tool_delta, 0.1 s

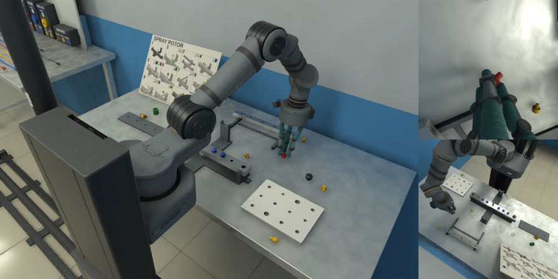R 275 740 889, -8 99 -7, -26 -9 -96, 21. Base. Camera 777, -1 61 79, 100 1 0

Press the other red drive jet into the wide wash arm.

R486510487505483482489 B500500500
